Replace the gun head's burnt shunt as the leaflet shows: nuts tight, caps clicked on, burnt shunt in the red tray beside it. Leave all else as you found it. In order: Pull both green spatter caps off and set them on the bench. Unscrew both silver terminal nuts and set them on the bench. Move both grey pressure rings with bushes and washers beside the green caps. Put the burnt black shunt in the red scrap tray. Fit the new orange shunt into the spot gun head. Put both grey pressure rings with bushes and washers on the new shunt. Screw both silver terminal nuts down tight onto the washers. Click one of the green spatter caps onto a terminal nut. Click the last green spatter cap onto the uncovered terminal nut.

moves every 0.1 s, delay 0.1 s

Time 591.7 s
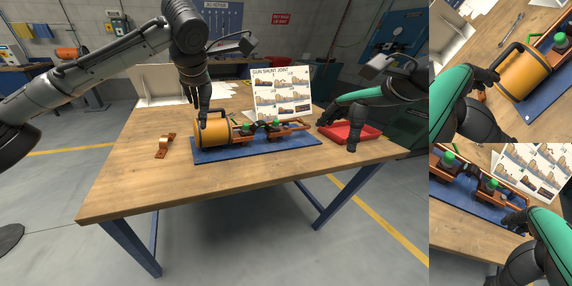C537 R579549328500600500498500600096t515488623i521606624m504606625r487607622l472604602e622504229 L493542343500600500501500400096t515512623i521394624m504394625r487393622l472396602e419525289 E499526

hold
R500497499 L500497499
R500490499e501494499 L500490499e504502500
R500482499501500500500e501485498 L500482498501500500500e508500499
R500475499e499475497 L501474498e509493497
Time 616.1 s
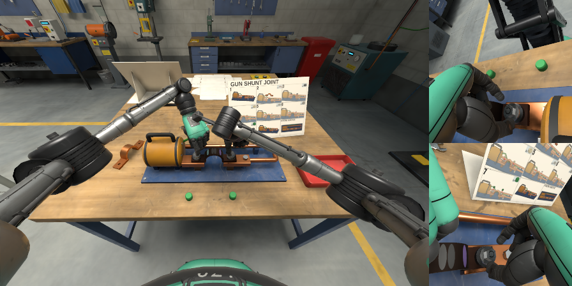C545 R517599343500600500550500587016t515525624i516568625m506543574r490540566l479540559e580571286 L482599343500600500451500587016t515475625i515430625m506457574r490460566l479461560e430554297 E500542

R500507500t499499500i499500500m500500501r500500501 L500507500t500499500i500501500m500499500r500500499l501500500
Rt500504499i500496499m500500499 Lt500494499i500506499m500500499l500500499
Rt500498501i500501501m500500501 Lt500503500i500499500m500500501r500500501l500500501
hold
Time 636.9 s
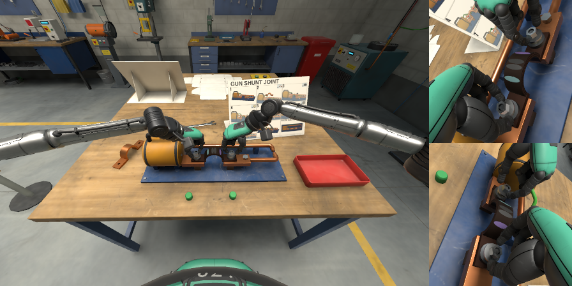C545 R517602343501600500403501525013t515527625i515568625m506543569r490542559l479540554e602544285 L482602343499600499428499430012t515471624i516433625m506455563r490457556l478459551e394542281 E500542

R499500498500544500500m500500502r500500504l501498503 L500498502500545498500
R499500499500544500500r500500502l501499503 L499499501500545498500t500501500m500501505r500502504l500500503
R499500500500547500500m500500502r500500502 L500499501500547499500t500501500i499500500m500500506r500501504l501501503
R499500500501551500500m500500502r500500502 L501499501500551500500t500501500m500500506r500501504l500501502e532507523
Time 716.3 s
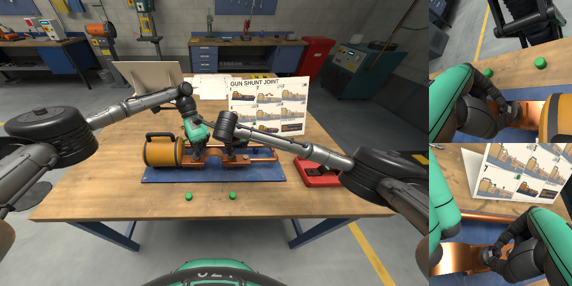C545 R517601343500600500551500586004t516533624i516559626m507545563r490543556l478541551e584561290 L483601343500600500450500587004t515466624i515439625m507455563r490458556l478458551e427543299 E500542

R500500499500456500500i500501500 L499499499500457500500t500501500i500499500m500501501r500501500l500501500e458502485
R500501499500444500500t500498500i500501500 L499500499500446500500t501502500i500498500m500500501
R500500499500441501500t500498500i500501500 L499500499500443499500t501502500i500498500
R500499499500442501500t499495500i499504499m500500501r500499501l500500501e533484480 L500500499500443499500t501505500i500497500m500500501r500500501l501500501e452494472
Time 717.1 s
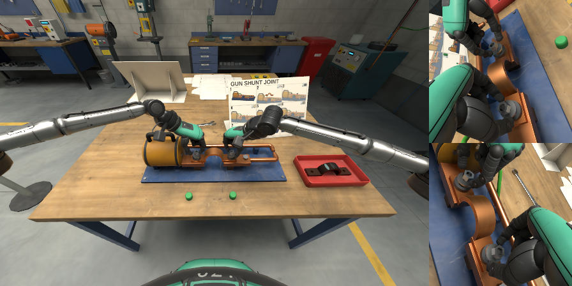C545 R517602342501600499427502568015t515526625i515568625m507544567r490541559l478540554e605551280 L482601343500600500404500473013t515472624i515432625m507457569r490460560l479460554e398540284 E500542

R501499502500457501500m500501504l501498503 L501500499500458500500m499499504r500500504l500500504
R500499501500457501500m500500502r500500502l501499503 L502500498500459500500m499500502r500500502l500500502
R500499500500455501500m500500502r500500502 L501500499500456500500m500499502
R500499500500451501500m499500502r500500502e471505521 L501500500500452500500
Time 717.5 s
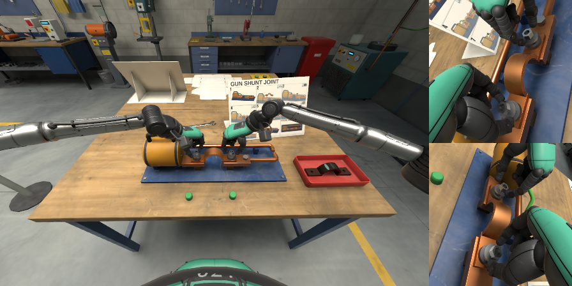C545 R517601343501600500401501515014t515527625i515567625m507544572r490540564l479538558e603548283 L482601343500600500434500425012t515473624i515433625m506457573r490460565l479461559e394536282 E500542

R500499501499447500500m499500502r500500502l500500501 L501499501501449500500
R499499501500444500500m500500502 L502500501501446501500
R499500500500442500500 L501500501500443501500
R500500500500442500500e443490524 L501500501500442501500e544511527
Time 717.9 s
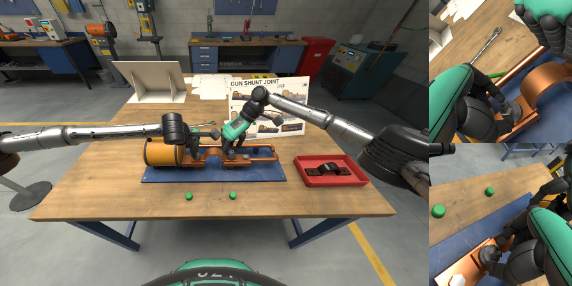C545 R517601343499600500417500444013t515527625i515567625m506543574r490540566l479538559e589549293 L483601343501600501501501400013t515473624i515433625m507457574r490460566l479461559e400539287 E500542

R500499500500450499500 L501499500500451502500
R500498500500471499500 L501499499500472502500
L500500498499490501500
L500500498499498501500
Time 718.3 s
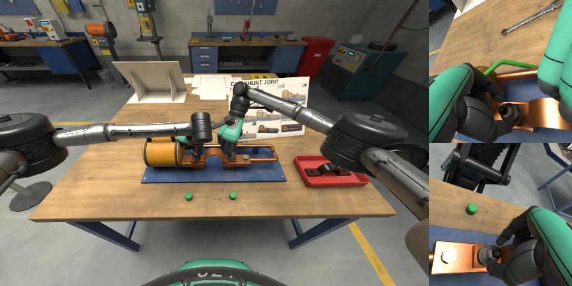C545 R517601343499600500459499409013t515527625i515567625m507543574r490540566l479538559e571547299 L483601343500600501553501415013t515473624i515433625m507457574r490460566l479461559e414543295 E500542

hold
R501500501500500499500
hold
hold
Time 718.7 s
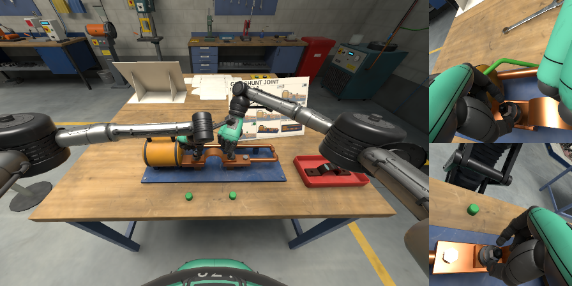C545 R517601343500600500459500409013t515527625i515567625m507543574r490540566l479538559e570546300 L483601343500600500553500415013t515473624i515433625m507457574r490460566l479461559e415544295 E500542

Rt500502500i500498500 L499500500t500499500i500501500
Rt500506500i500495500 L500500500500501500500t500495500i500504500
R500499500500502500500i500495500 L500500500500502500500i500504500
R500499500500504500500t500505500i501495500 L500500500500504500500t499496500i500505500
R500500500500510500500t500505500i501494500 L500500500500510500500t499496500i500505500
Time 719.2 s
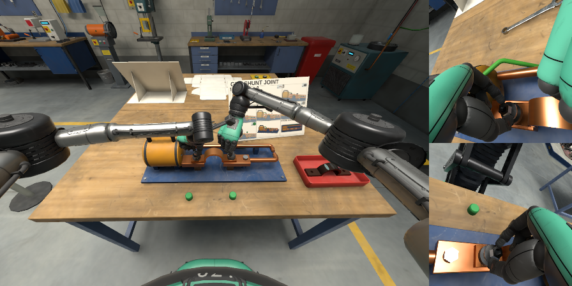C545 R517601343500600500459500409007t515531625i515563626m507543574r490540566l479538559e570546300 L483601343500600500552500415008t515469624i515436625m507457574r490460566l479461559e415544295 E500542

R500500500500519500500t500505500i500499500 L500500500500519500500t500496500i501505500
R500501500500536500500t500504498i500495498 L500500499500536499500t500498499i500503499e470491485
R500501499501552500500t501510496i501488496m500500497r500500498l500501498e553506480 L499500499499551499500t501491497i502509497m500500498r500499499l500500499
R501501499501562500500t502516494i503482494r500500497l501500497 L499500498500560499500t501485494i502515494m500500497r500500497l501500497
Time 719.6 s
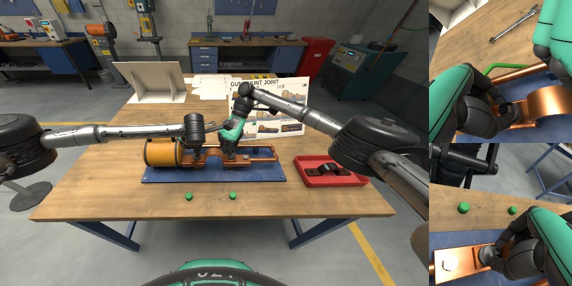C545 R517601343500600500436500424004t515534625i515563626m507544574r490540566l479538559e577548297 L483601343499600500527500404005t515467625i515438626m507456574r490460566l479461559e409542292 E500542

R501500499500563500500t502516494m500500497l501501497 L499499498500561499500t501484495i503517494m500500497
R501500500500556501500i503482494m500500497r500500497l501501497e543496473 L499499498500554498500m500500497r500500497l501499497e477487482
R500500499500549501500t502516495m500500497r500500497 L499499499500547498500i503518494m500500497r500500497l501499498
R500500499501545501500m500500497l500500498 L499499500500543498500m500500497l500500498
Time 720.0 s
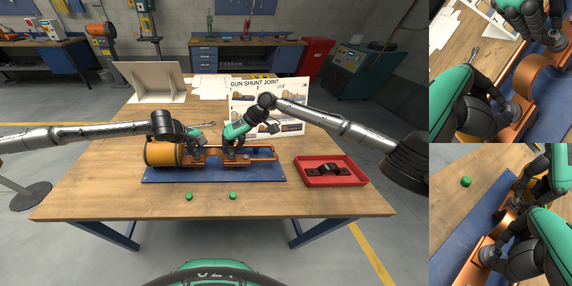C545 R517602343501600500400501496003t515534624i516561626m507544571r491540562l479540556e598548287 L483601343499600500450499414002t515465624i515438625m507456571r490460563l479461556e396537283 E500542

R500500499501543500500m500500497r500500497l500500498 L499499500500542499500m500500497r500500497l500500498
R500500499501542500500 L499499500500541499500
R500500500500543500500m500500497r499501497l500501498 L499499500500542499500m500500497r500499497l500499498e510517507
R500500500500546500500e499506499 L500499500500545500500e517525512
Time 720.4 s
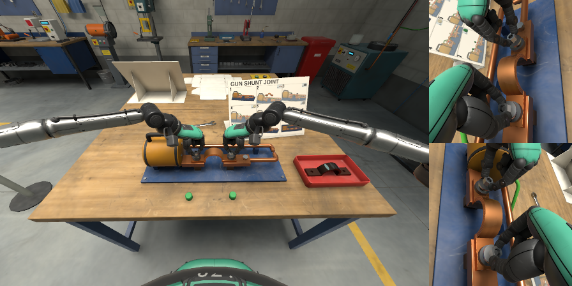C545 R517601342501600500416501554003t515534624i516561626m507544567r491540559l479540553e606545281 L482601343499600500410500456003t515465624i515438626m507456567r490460559l479460553e395537283 E500542

R500500500500549500500m500500497 L500499500500548500500i503519493m500500497l500499498
R500501500500554500500m500501498r500501499l500501499 L500499500499552500500m500499498r500499499
R500500500500559499500 L500499501499557500500
R499500500500562499500e459512526 L500499501500561500500e555500529
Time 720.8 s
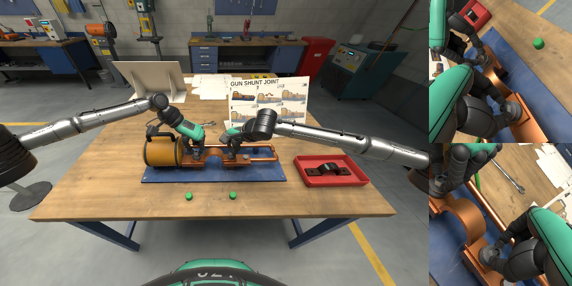C545 R517601343499600499468500595003t515534624i516560626m507544564r490541557l479541552e603549283 L482601343500600500402500521003t515465624i515438626m507456564r490459557l478459551e405545289 E500542

R499500500500564499500i503484494m500500499r500501499 L500499500500562500500m500500499r499499499l500499500e559491527
R499500500500549498500 L500498500500547501500
R499500499500525498500 L500498500500524501500
Rt505517494
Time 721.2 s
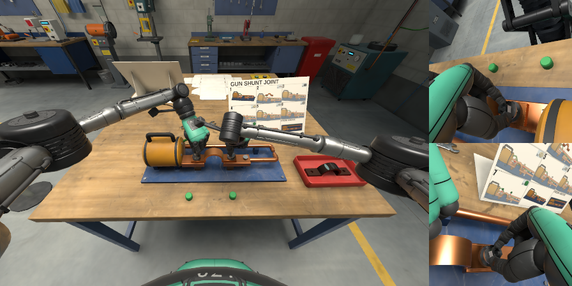C545 R517601343499600500546500589004t514533624i516560625m507545563r490542556l478542551e587554292 L483601343501600500446501584003t515466624i515439625m507455563r490458556l478458551e425544299 E500542

hold
hold
Rt503512496i501489496 L500498500500499501500t501489497i502512496
R500500500500494500500t500504499i500496499 L499498500500494500500t500497499i500504499
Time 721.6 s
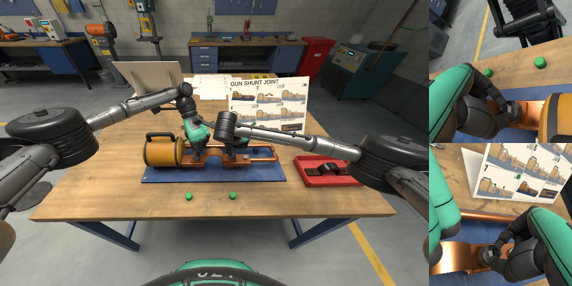C545 R517601343500600500551500586004t515534624i517560626m507545563r490542556l478542551e585554293 L483601343501600500451500587003t515466624i515439625m507455563r490458556l478458551e427544299 E500542

R500500501500475500500t499499500i500501500 L499499500500476500500t500501500i500499500
R500500500499454500500t499498500e538488483 L499499500500456500500t500501500i500499500e456501484
R500500499499442500500i500502500 L499500499500444500500t501502500i500499500
R501499499500440501500t500498500i500502500 L499500499500442499500t501503500i500499500
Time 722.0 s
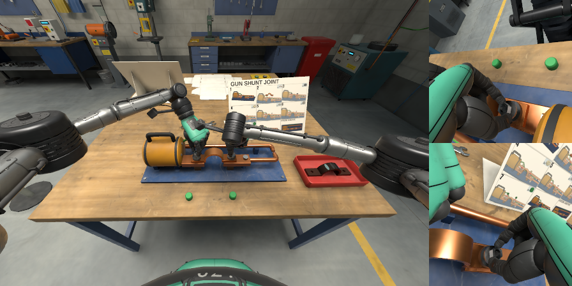C545 R517602343500600499522500598007t515531625i516562626m507545563r490542556l478542551e592552289 L483601343499600500427500568006t515467624i515436626m507455562r490458556l478458551e419544297 E500542

R501499500500442501500t500495500i500504500m500499502r500499502l500499501e532486478 L500500499500445498500t501506500i500497500m500500502r500501502l500501501e453494472
R501499500500446501500i499504500m500499506r500499504l500499503e522482486 L500499499500448498500t500505500i500497499m500501505r500500504l501502503
R501499500500450502500t500497500l500499503 L500499499500452499500m499501506r500501503l501503504
R501499500500454502500i499501500m499500506r500499506l501499505 L500500498500455499500i500500499m499500506r500501506l501501505
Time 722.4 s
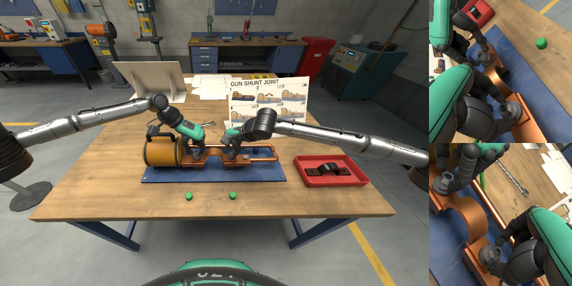C545 R517602342502600499445502584013t514527625i516566626m507544565r490541558l478541552e605546282 L482601343500600500400500499013t516472624i515433626m507456565r490459558l478459552e401542287 E500542

R501498501500456502500t501500500m499500505r500499505l500500503 L501500498501458499500i500501500m500500506
R500498501500456501500m500500505r500499505l500500503 L501500498500459500500m500500505r500501505l501501503
R500499500500456501500m500500502r500500502l500500502 L501500499500459500500r500500502l500500502
R500500500500455501500m500500502r500500502 L501500500500458500500m500500502r500500502l500500502
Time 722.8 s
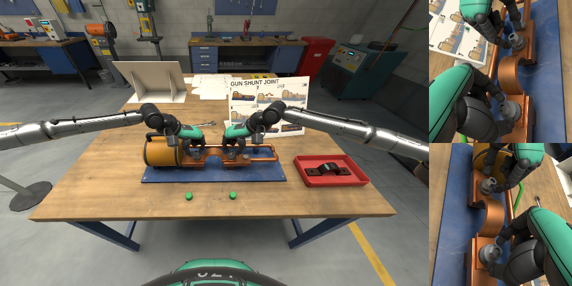C545 R517601343501600500406501535014t515526624i515568626m506543572r490540564l478540557e604545283 L482601343500600500419500442014t515473624i515433625m507456572r490460564l479461557e394537282 E500542

R500500500499451501500e469505522 L501500500500453500500
R499499501499446500500l500500501 L501499501500448501500
R499499501500442500500 L501500501500444501500
R499500500500439500500l500499501e443494528 L501500501501442501500
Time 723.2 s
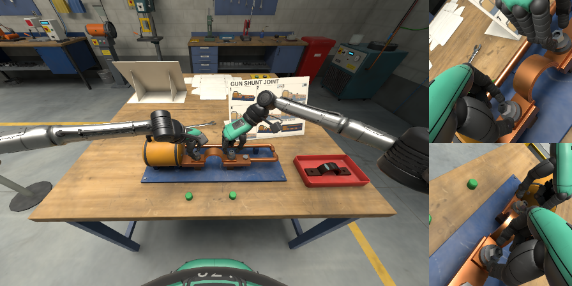C545 R517601343500600500405500469014t515526624i515567626m506543574r490540566l478540558e593548291 L482601343500600500470500405013t515473624i515433625m507457574r490460566l479461559e397538284 E500542

R500500500500439500500l501499501 L501500501500441501500
R500499501500441499500e440487518 L501500501500443502500
R500499500500460499500 L501500499500461502500
R500498500500482498500 L501500498500483502500
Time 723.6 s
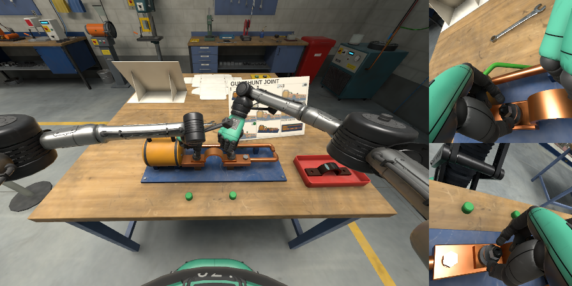C545 R517602343499600500459499409014t515526624i515567626m506543574r490540566l479539560e571545300 L483601344501600501547500412013t515473624i515433625m507457574r490460566l479461559e413544294 E500542

hold
hold
hold
Rt500505500i500493500 Lt500495500i500504500
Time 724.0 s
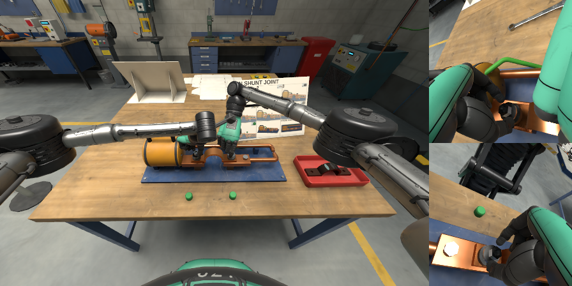C545 R517601343500600500474500404014t515526624i515567626m506543574r490540566l479539560e566544301 L483601343500600501560501420013t515473624i515433625m507457574r490460566l479461559e417545296 E500542

R501500500500501500500
R501500500t500505500i501493500 Li500504500
Rt500505500 Lt499496500i500504500
R500500500501502500500t500505500i500498499 L500500499500502500500t499496500i500504500
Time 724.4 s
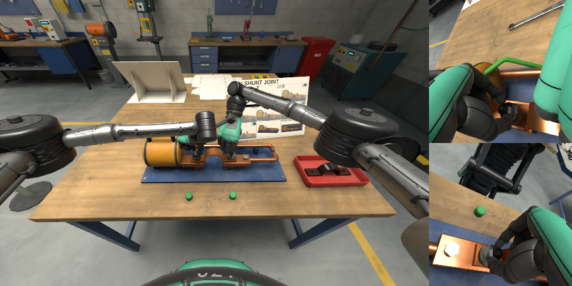C545 R517601343500600500473500404007t515531625i515562626m506543574r490540566l479539560e566544301 L483601343499600501560501420007t515469624i515437625m507456574r490460566l479461559e417545296 E500542

R500500500501504500500t500502500 L500500499500504500500t500496500i500502500
R500500500500510500500t500506498i501490497r500500499l500500499 L500500499500510500500t501497499i501504499
R500500500499518500500t501511496i503483495m500500497r500500497l500500497 L500500499499518500500t501491497i502511497m500500497r500500497l500500498
R500500500500534500500t502517494i504479493 L499500500499533499500t501485495i503517494l501500497e472490487
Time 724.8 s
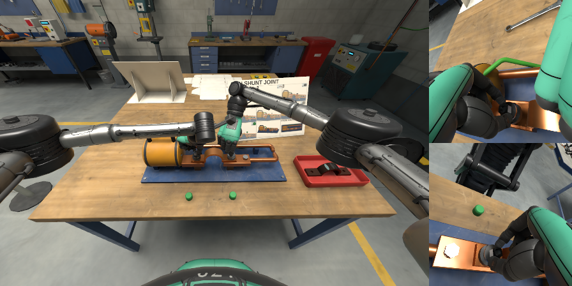C545 R517601343500600500467500406004t515533625i515562626m506543574r490540566l479539560e568545300 L483601343499600501555501416005t515467625i515438626m507456574r490460566l479461559e415545295 E500542

R500500500501548500500i503480493m500500497r500500497l501500497e549504485 L500500499499547499500t501485494i503517493m500500497r500500497
R501500500500557500500m500500497r500500497l501501497 L500500499500554499500t501484494i503518493m500500497r500500497l501499497
R501500500500558501500m500500497r500500497 L500500498500555499500m500500497
R501500500500556501500m500500497r500500497l500500498e550499473 L499500498500553499500m500500497r500500497l500500498
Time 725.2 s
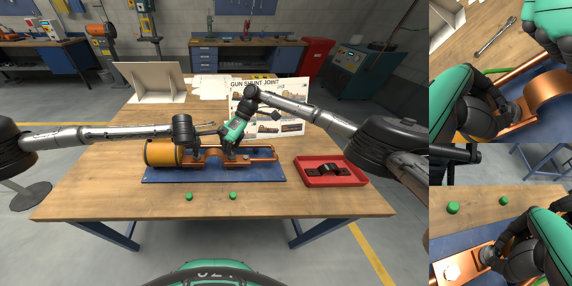C545 R517602343501600500420501440003t515534624i516560626m506543570r490540562l479539556e584547295 L483601344499600500500500400003t516466624i516439625m507456571r490460562l479461556e403541289 E500542

R501500500501553501500m500500497r500500497l500500498 L499500498500551499500t501485495i502518494m500500497r500499497l500500498e481486485
R501500500501549501500 L499500498500547498500
R501500500501546501500m500500497r500501498l500501498 L499499499500543498500i503518494m500500497r500499497l500499498
R501500500500544500500 L499499500500541499500
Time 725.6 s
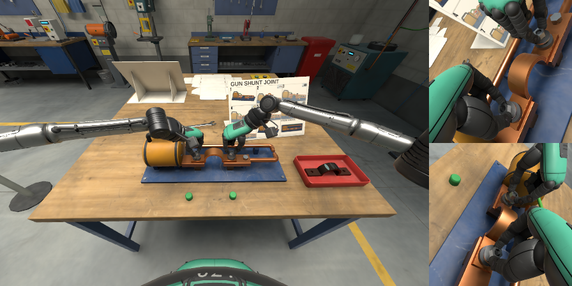C545 R517602342501600500400501509003t515534624i516560626m506544567r491540559l479540553e601545286 L483601343499600500435500424002t515465624i515438626m507456567r490459559l479460553e395536282 E500542

R501500500500544500500m500500497r499501498 L499499500500541499500m500500497r500499498l500499498
R501501500500545500500 L499499500500542500500
R501501499500546500500m500501498r499501499l500501499 L499500500499544500500
R501501500501549499500 L500500500499547500500m500499499r500499499l500499500
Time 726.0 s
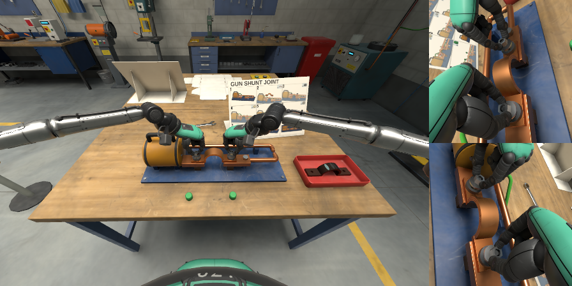C545 R517602342500600499424501565003t515534624i515560626m506544564r490541557l479541552e606542282 L482601343500600501404500472002t515464624i515438626m507456564r490458557l478459551e397539284 E500542

R500500500501553499500 L500499500499550500500
R500500500500556499500r500502499 L500499500499553500500
R500500500500558500500 L500499500500555500500e549502527
R500500500500558499500 L500499500500556501500i503520493
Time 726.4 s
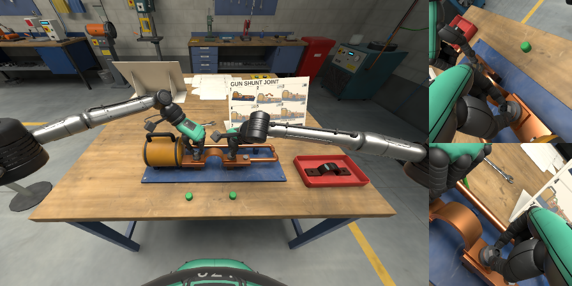C545 R517602343500600500486500599004t515533624i516560626m506545563r490542556l478542551e600545286 L482601343500600500408500539003t515465624i515438626m507455563r490457556l478458551e409544292 E500542

R500500499500552499500e458510522 L501499500500550501500
R500500498500532499500 L500499500500530501500
L500499500500511501500
hold
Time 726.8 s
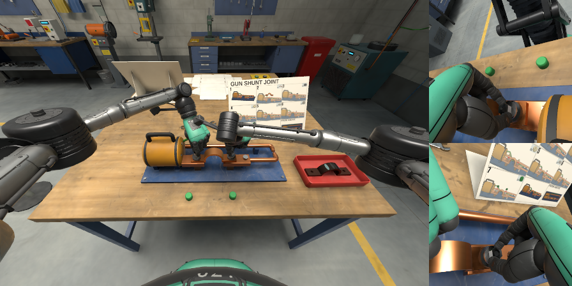C545 R517601343499600501550500586004t515533624i516559626m506545563r490543556l478542551e586549293 L483601343501600499450501587003t516466624i515439625m507455563r490457556l478458551e427543299 E500542

hold
R499500499499499499500t501512496i502488496 L499499500500499500500t501490497i502512496
R499500499499494499500t500503499i500497499 L499499500500494500500t500498499i500503499
R500500499499476500500t500499500i500501500 L499499499500476500500t500501500i500499500e475500492
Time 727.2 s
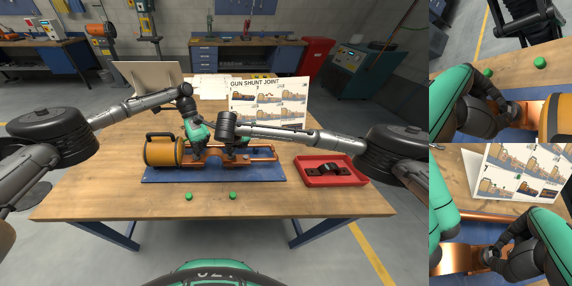C545 R517601343500600500551500586004t515533624i516559626m506545563r490543556l478542551e586549294 L483601343500600499451501587003t515466624i515439626m507455563r490457556l478458551e427543299 E500542

R500500499500457500500t500498500i500501500 L499500499501456500500t500502500i500499500
R500500499500446500500t500498500i500501500 L499500499500445500500i500499500e446499477
R500500499500443501500t500498500i500502500 L499500499500442499500t501503500i500499500
R501499499500442501500t500494500i500505499m500500502r500499502l500499501e532487478 L500499499500442499500t501505500i500497499m500500502r500501502l500501501
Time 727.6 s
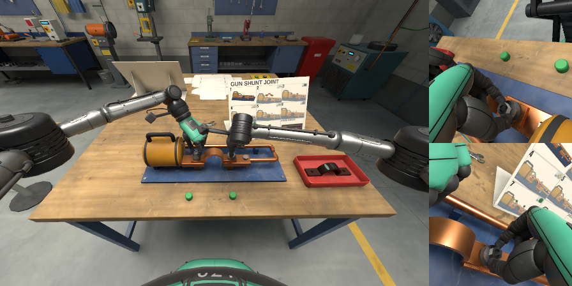C545 R517602343501600499505501600009t516530625i515563626m506545563r490543556l478542551e596547289 L482602343499600500415499553007t515468624i515436626m507455563r490457556l478458551e414544294 E500542

R501499499500443501500t500496500i500505499m500497504r500497503l501497503e523483484 L500499499501443498500t500505500i500497499m500503504r500503503l501502505
R500499500500449501500t500498500m500499507r500499505l500498505 L501499498501448498500m500500505r500502506l500501503
R500498501500456502500i500501500m500500504r500499503 L501499498500454498500i500499500m499500506r500501504l501502505
R500498501500459502500m500500505r500500502l500500502 L501499498500458499500i500501500m499500506l501501504
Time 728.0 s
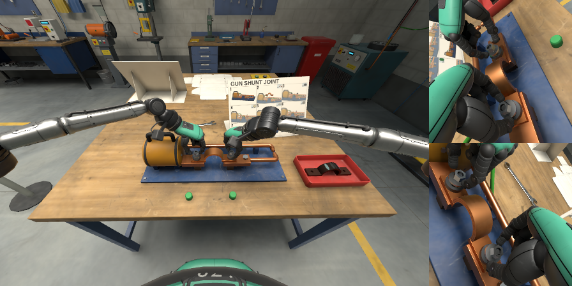C545 R517602342502600499434502575014t515526625i515568625m507543567r490541559l479539554e606541282 L482601343499600500402499479013t515473624i515432625m507457566r490460560l478460555e398540284 E500542

R501498502500459502500i500499500r500501504l501500502 L501499499500459499500m500500505r500500502
R500499501500459501500m500499503r500501504 L502500499500460500500m500501503r500500502l500500502
R500500500500458501500m500500502e483507513 L501501499500458500500m500500502r500500502
R499499500500454501500r500499501l500500502 L501500500500453500500m500500502r500500502l500500501
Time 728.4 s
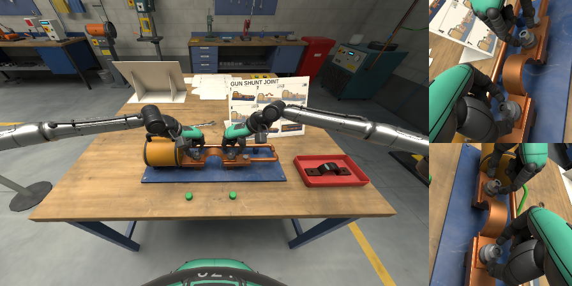C545 R517602343501600500404501528014t515526625i515568625m507542572r490542564l479539557e604543284 L482601343500600500430500429013t515473624i515433625m506457573r490460563l479461558e394536282 E500542

R500499501500449501500m500501502r500499501 L501499501500448500500r500500502
R499500501500446500500l500500502 L502499501500445501500
R500500501500444500500r500499501e449500527 L502500501500443502500e538510527
R500500500500443499500 L501500500500442502500
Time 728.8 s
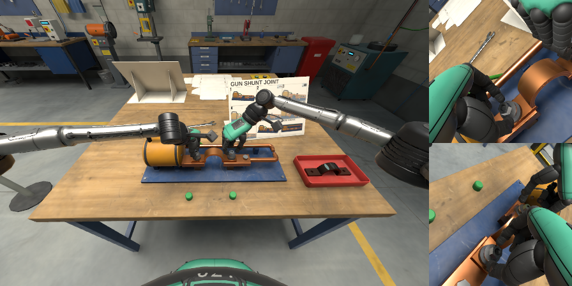C545 R517602343500600501408500461014t515526625i515567625m507543574r490541565l478539559e591546292 L483601343501600500492500400013t515473624i515433625m507457574r490460565l479461559e401540287 E500542

R500499500500449499500e448490520 L501499500501449502500
R499499500500469499500 L500500499500469502500
L500500498
hold
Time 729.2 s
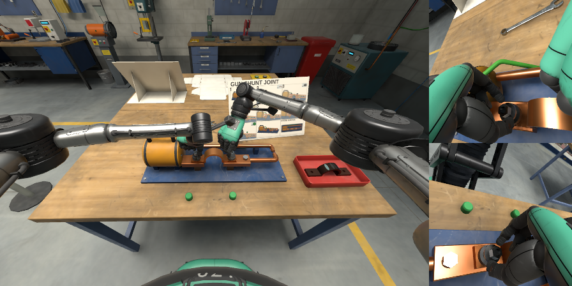C545 R517602343499600500450499413014t515526625i515567625m507543574r490540566l478539560e573544299 L483601343500600501554501416013t515473624i515433625m507457574r490460566l479461559e415544295 E500542

hold
R501500500 L500500500500500500500
hold
Rt500504500i500496500 Lt500497500i500503500
Rt500506500i500495500 Lt500496500i500504500
